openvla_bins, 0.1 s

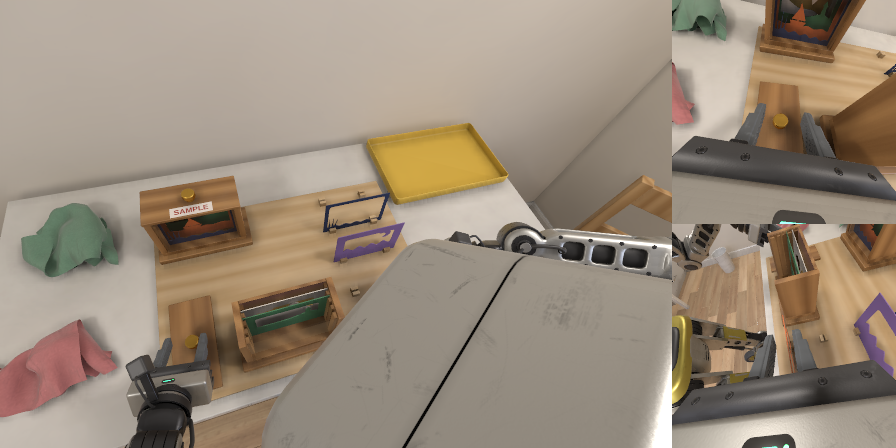R 127 132 621, -81 49 31, -30 -82 49, 25. L -271 217 621, -20 -38 90, 98 -9 18, 50. Base. Camera 737, 10 -54 -84

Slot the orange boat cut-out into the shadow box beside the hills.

129 128 128 128 128 128 57 128 128 128 128 128 128 116 128 128 128
